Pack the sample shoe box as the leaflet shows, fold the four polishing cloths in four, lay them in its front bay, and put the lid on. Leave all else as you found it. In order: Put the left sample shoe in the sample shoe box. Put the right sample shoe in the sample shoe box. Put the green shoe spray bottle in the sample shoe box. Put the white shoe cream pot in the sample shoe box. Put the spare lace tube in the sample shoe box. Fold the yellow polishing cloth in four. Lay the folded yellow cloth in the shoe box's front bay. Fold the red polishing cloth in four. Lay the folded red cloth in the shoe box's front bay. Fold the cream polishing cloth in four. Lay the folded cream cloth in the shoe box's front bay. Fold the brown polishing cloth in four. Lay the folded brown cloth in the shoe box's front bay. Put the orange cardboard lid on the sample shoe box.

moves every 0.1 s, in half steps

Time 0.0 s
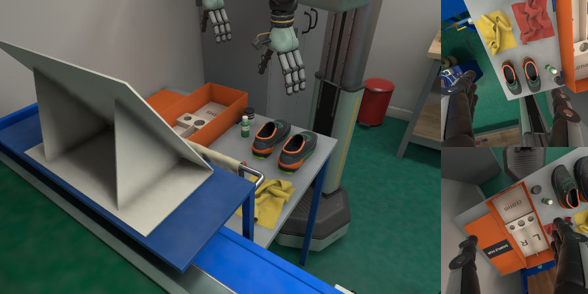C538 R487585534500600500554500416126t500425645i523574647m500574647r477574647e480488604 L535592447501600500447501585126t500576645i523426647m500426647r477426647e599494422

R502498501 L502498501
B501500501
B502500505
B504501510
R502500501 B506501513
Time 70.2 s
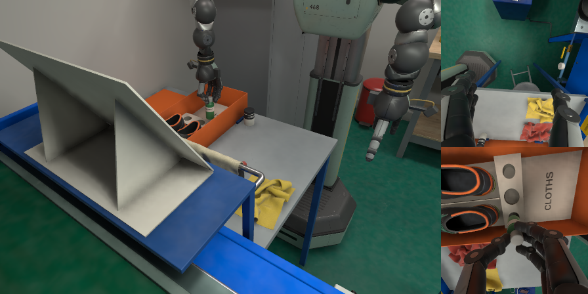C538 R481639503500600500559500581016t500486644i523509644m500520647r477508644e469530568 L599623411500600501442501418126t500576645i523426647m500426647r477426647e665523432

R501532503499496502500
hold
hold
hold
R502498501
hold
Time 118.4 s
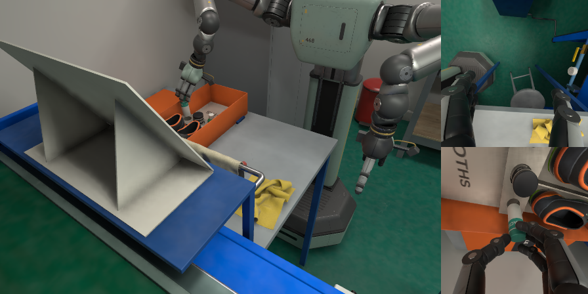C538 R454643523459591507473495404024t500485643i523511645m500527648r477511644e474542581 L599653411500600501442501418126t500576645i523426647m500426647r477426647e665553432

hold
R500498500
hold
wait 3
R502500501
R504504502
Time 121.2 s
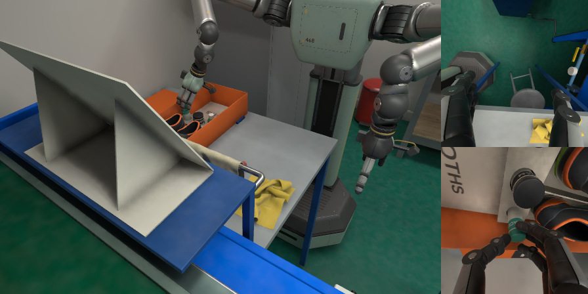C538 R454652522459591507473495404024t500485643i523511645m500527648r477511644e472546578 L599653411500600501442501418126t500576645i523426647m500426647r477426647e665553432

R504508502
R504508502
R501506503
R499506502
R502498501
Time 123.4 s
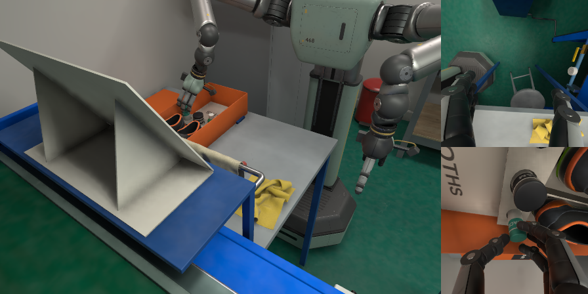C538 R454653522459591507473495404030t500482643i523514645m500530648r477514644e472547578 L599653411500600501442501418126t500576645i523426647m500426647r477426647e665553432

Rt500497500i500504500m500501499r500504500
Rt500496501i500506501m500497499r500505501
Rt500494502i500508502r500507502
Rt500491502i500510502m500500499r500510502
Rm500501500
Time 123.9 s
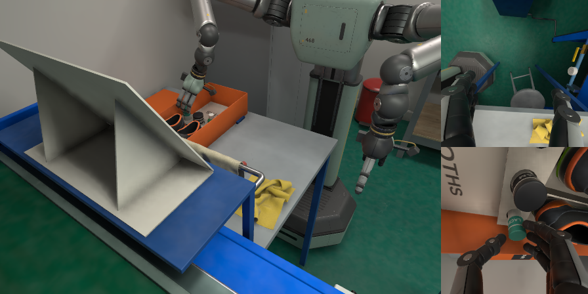C538 R454653522459591507473495404037t500475645i523524647m500529647r477524646e472547578 L599653411500600501442501418126t500576645i523426647m500426647r477426647e665553432

Rm500500499
Rm500498500
hold
Rt500498500i500502500m500499500r500502500
Rt500496500i500504500m500502500r500503500
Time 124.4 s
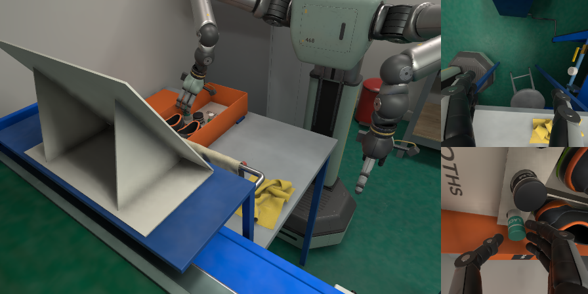C538 R454653522459591507473495404039t500471645i523527647m500528647r477527647e472547578 L599653411500600501442501418126t500576645i523426647m500426647r477426647e665553432

Rr500503500
hold
Rt500499500
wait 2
R502494501
R504490502
R504486500
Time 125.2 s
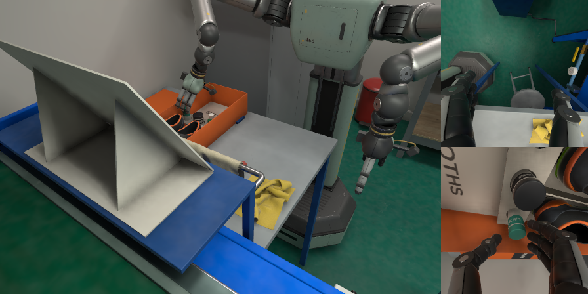C538 R454652522459591507473495404044t500469645i523530647m500530647r477530647e472547578 L599653411500600501442501418126t500576645i523426647m500426647r477426647e665553432

R505482498
R508478497
R508476497
R505476498
R505480498
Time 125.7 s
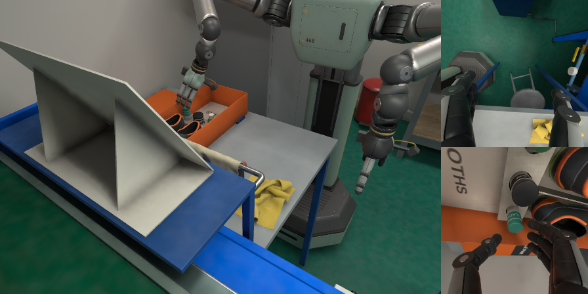C538 R456647521459591507473495404044t500469645i523530647m500530647r477530647e473544578 L599653411500600501442501418126t500576645i523426647m500426647r477426647e665553432

R505484498
R504488500
hold
R502496501
hold
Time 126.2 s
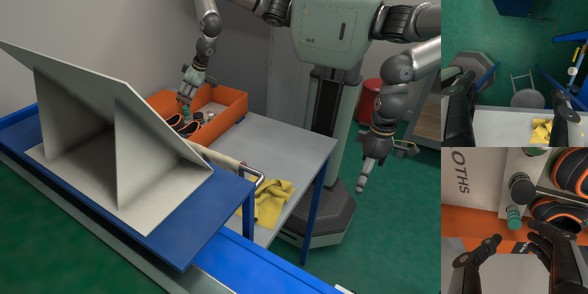C538 R456645521459591507473495404044t500469645i523530647m500530647r477530647e474543579 L599653411500600501442501418126t500576645i523426647m500426647r477426647e665553432

hold
hold
R501492503e502490496 L502492501e496494500
R501480503e502480496 L502480501e496482500
R502468501e500470496 L501468503e495470497
R503458504e500462496 L501458503e495462497
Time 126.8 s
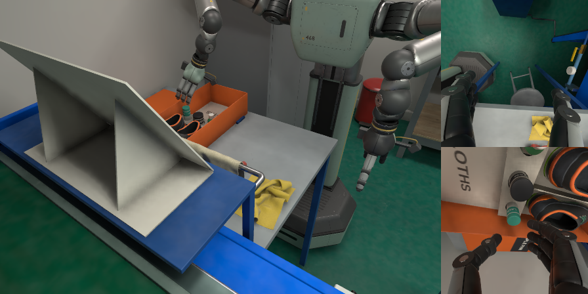C538 R456641521459591507473495404044t500469645i523530647m500530647r477530647e474539579 L599649411500600501442501418126t500576645i523426647m500426647r477426647e665549432

R501450503e501456498 L501448503e496456500
R501450503e501456498 L501448503e497456501
R502456501e500460496 L501456503e496460498
R502458501e500460496 L502460501e495462497
R502458501e500460496 L502458501e494460499
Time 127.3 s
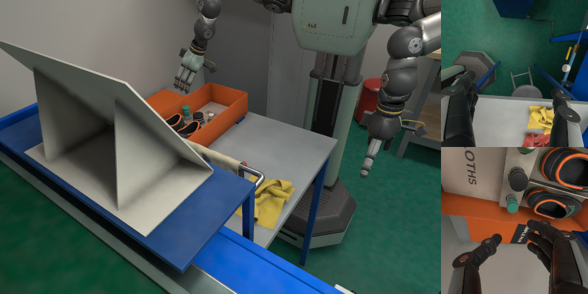C538 R456628521459591507473495404044t500469645i523530647m500530647r477530647e474527579 L599636411500600501442501418126t500576645i523426647m500426647r477426647e665538432

R502460501e500462496 L502460501e494462499
R501460503e500462496 L501460503e496462500
R501462503e500464496 L501462503e495464497
R502462501e498462495 L501462503e495464497
R502458501e500460496 L502460501e495460497
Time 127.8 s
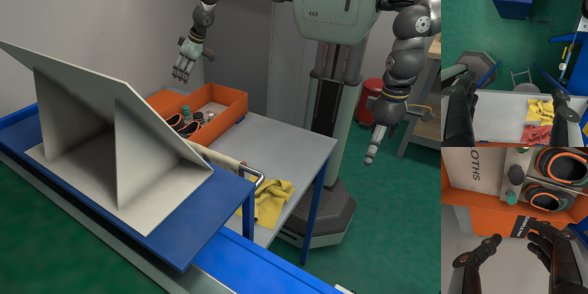C538 R456618521459591507473495404044t500469645i523530647m500530647r477530647e474517579 L599626411500600501442501418126t500576645i523426647m500426647r477426647e665527432

R502456501e500460496 L502458501e496458500
R501460503e500462496 L502458501e496462500
R501464503e500464496 L503462504e495464497
R502464501e498464495 L501464503e495464497
R502468501e497464492 L501470503e493466496
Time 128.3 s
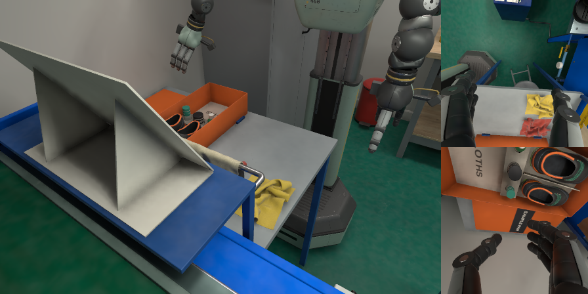C538 R456607521459591507473495404044t500469645i523530647m500530647r477530647e474506579 L599615411500600501442501418126t500576645i523426647m500426647r477426647e665516432

R501480503e497474492 L502482501e493476496
hold
hold
L501496503
hold
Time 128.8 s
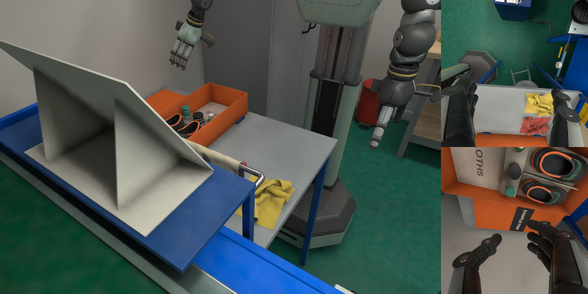C538 R456605521459591507473495404044t500469645i523530647m500530647r477530647e474503578 L599613411500600501442501418126t500576645i523426647m500426647r477426647e665513432

hold
R507498499501496498500 L499498502t500499500i500501500m500501500r500501500
R511500497502490496500i500499500m500499500 L497500501t500498500i500502500m500502500r500502500
R514500491505482496500 L496504500t500497502i500502501m500502501r500502501
R517502489505476494500m500499500 L494504499t500489504i500505502m500505502r500505502
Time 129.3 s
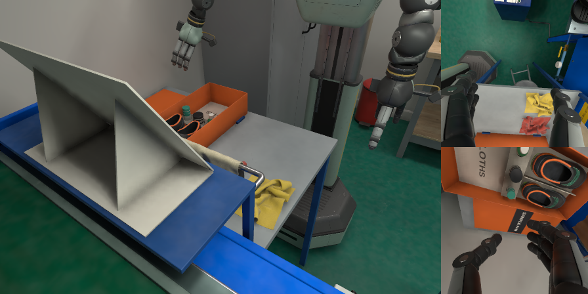C538 R458605520461592506480497402044t500469645i523530647m500530647r477530647e474503578 L598614411500600501442501418126t500574645i523428647m500428647r477428647e664513431

R521502486506472492500t500501500r500499500 L490506497t500497500i500503500m500503500r500503500
R524504485506470492500i500499500m500499500 L489506499t500498500i500501500m500501500r500501500
R523504483506470492500t500503500i500498500m500498500r500498500 L488506501t500488503i500506502m500506502r500506502
R523504483506470492500t500501500m500499500r500499500 L487506500t500502498i500500499m500500499r500500499
R524506481506468492500t500503500m500499500r500499500 L488508498t500501498i500502499m500502499r500502499
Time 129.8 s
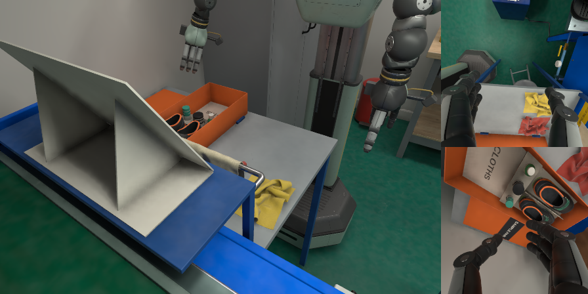C538 R464607515467594501508504400040t500470645i523528647m500528647r477529647e474503577 L595616410500600501442501418114t500564648i523433648m500433648r477433648e660514431

R525508482509468491500t500501500 L489510499t500503497i500501498m500501498r500501498
R525506479509470491500r500499500 L488510501t500499498i500502499m500502499r500502499
R525506477506470492500m500499500r500499500 L488508498t500497499i500503499m500503499r500503499
R525508477506470492500 L488508498t500496500i500504500m500504500r500504500
R525508477507468490500t500501500i500499500r500499500 L487510500t500497500i500505500m500505500r500505500
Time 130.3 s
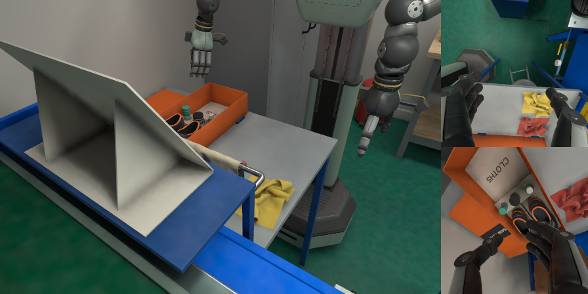C538 R471609508474597500537510408039t500471645i523528647m500527647r477528647e474504571 L591619409500600501442501418110t500565645i523437647m500437647r477437647e655516430

R525508477507468490500e500514475 L484510501t500497500i500505500m500505500r500505500
R525510477506470492500i500499500m500499500r500499500e498520474 L485510499497500501500t500496500i500505500m500505500r500505500
R525510477506470492500i500499500r500499500e500516470 L487510500t500493500i500505500m500505500r500505500
R528510476508468493500t500501500i500499500m500499500r500499500 L487510500t500496499i500505500m500505500r500505500
R527510474506468492500t500503500i500498500m500499500r500499500 L485510499t500497499i500505500m500505500r500505500
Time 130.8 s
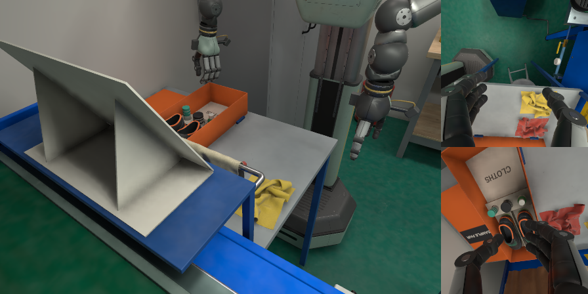C538 R477612501482598501564512424037t500472645i523526647m500526647r477527646e474506564 L587622408500600500442500418096t500558645i523444647m500444647r477444647e651518429

R528510472504468493500t500501500m500499500r500499500 L485512499t500497500i500505500m500505500r500505500
R528510472503468495500t500503500i500498500m500498500r500498500 L484512501i500505500m500505500r500505500
R528512472502468496500t500501500i500499500 L484512501t500496500i500505500m500505500r500505500
R527512469502468496500m500499500e505518464 L485512499t500496500i500504500m500504500r500504500
R527512465502468496500m500499500r500499500e503526463 L485512499t500496500i500504500m500504500r500504500
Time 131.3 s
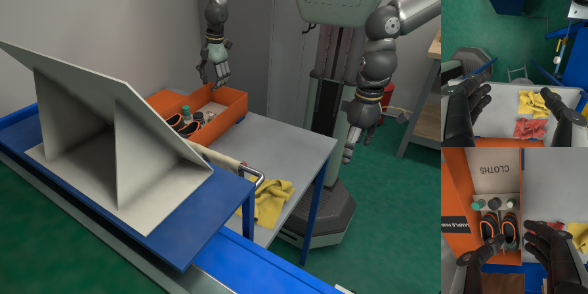C538 R485616492487599499584511448033t500474645i523524647m500524646r477525646e476509556 L582626407500600500442500418086t500555645i523451646m500451646r477451646e645520429

R526514464503468495500 L484514501t500496500i500504500m500504500r500504500
R527516462503468495500i500499500r500499500 L482514500t500495500i500504500m500504500r500504500
R527516462502468496500 L483512498t500495500i500504500m500504500r500504500
R528516460502466496500t500501500i500499500m500499500r500499500 L482514500t500495500i500504500m500504500r500504500
R528516458500466496500t500503500i500498500 L481514501t500496500i500504500m500504500r500504500
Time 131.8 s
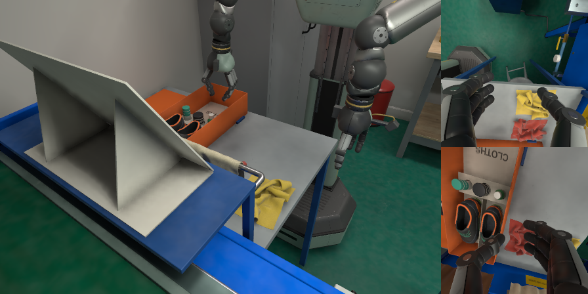C538 R492621481492600499597508477032t500474645i523524647m500524646r477524646e479512545 L577630407500600500442500418074t500549645i523457646m500457646r477457646e639523428

R528518458500468496500t500501500 L482516500t500496500i500504500m500504500r500504500
R526520459502468496500t500503500m500499500r500499500 L481516501t500496500i500504500m500504500r500504500
R527522458503468495500t500506498i500497499m500496499r500496499 L481516501t500495500i500504500m500504500r500504500
R527522458503468495500t500501500i500499500m500500501r500501500e530512450 L481518501t500495500i500504500m500504500r500504500
R528522458502468496500m500499500r500499500e532516451 L480520503t500495500i500504500m500504500r500504500
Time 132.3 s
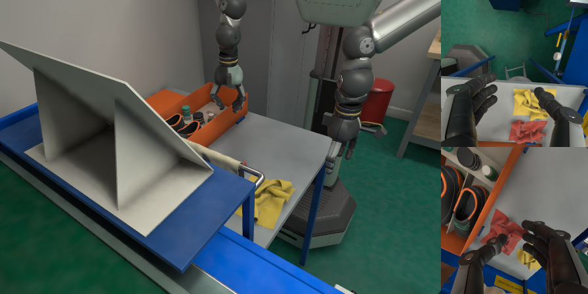C538 R500627469497600499600503508025t500479644i523521646m500521646r477521646e485516533 L571635406500600500442500418063t500543645i523463646m500463646r477463646e633527429

R527522458502468496500e525534457 L480520503t500495500i500504500m500504500r500504500
R528526458500468496500m500499500e525540457 L478520504t500495500i500504500m500504500r500504500
R526528459499468497500 L478522504t500495500i500504500m500504500r500504500
R526530459501466498500 L478522507t500495500i500505500m500505500r500505500
R528536460500466500500 L478526507t500495500
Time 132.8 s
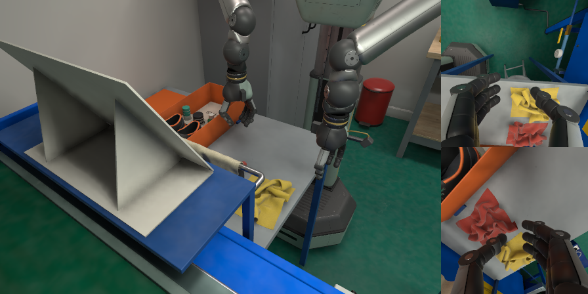C538 R507635457500600501592499538026t500478645i523521647m500521647r477521646e494523520 L565642407500600500442500418051t500537645i523468647m500468647r477468647e626531430

R528540458500468500500t500501500i500499500m500499500 L476526508t500495500i500505500m500505500r500505500
R528544458500468500500t500502499e545550456 L477530510t500495500i500504500m500504500r500504500
R527548458497468501500t500501500r500499500e543564461 L474532511t500495500i500505500m500505500r500505500
R527552458497468501500e552564462 L474536511t500495500i500505500m500505500r500505500
R527554458500468500500e566570460 L471534512t500495500i500505500m500505500r500505500
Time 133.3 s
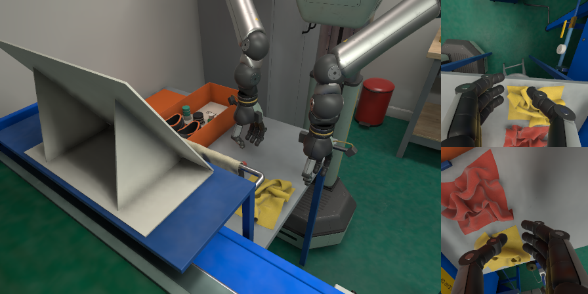C538 R514648444500600500576500565024t500479644i523521646m500520647r477521646e506536509 L558651408500600500442500418038t500530645i523475647m500475647r477475647e617538432

R527554462500470500500e568576465 L475534514t500494500i500504500m500504500r500504500
R524548467497474501500e564574472 L478530511t500494500i500504500m500504500r500504500
R517536475497480501500e560562480 L482522509t500495500i500502500m500502500r500502500
R513526484499484502500e558548485 L486516509t500492498i500504499m500504499r500504499
R505512494e539530491 Lt500499500i500501500m500501500r500501500
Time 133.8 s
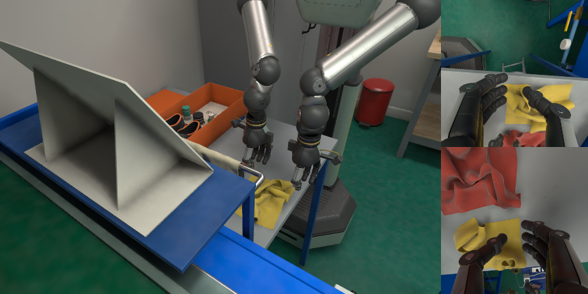C538 R520660435500600501559499581024t500478645i523520646m500520647r477520646e522553502 L552659411500600500442500419025t500522645i523480646m500480646r477480646e610545436

R502500501 Lt500499500
L501498503
Li500499500m500499500r500499500
hold
hold
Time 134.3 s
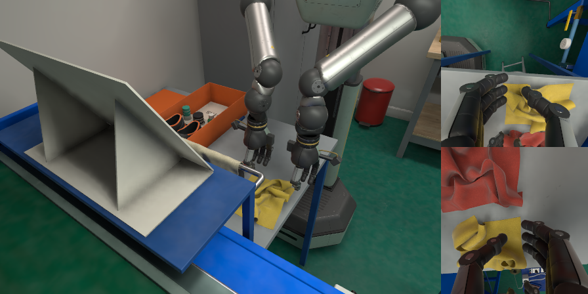C538 R520661434500600500559500581024t500478645i523520646m500520647r477520646e523554502 L552659411500600500442500418024t500521645i523480646m500480646r477480646e610545436

R501498507
R500496509 L504496502
hold
hold
hold
R500504504 L504504502
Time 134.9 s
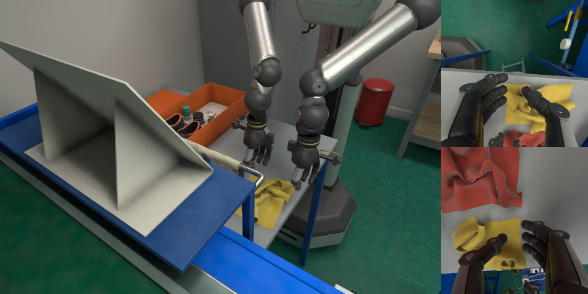C538 R520660435500600500559500581024t500478645i523520646m500520647r477520646e522553502 L552659410500600500442500418024t500521645i523480646m500480646r477480646e610545436

R500510504 L504510500
R500514504 L506514501
R498518504 L506518501
R498520504498498499500 L504522500
R499522506 L502522501
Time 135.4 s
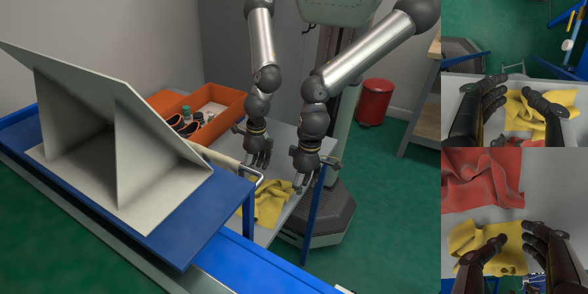C538 R520665434500600500558500581024t500478645i523520646m500520647r477520646e526558502 L553664410500600500442500418024t500521645i523480646m500480646r477480646e610548436

R497520505 L500522504e493534510
R500520504 L499522506e490536511
R501516507 L496520507502500501500
R503514508 L491516509
R499510506 L493512510
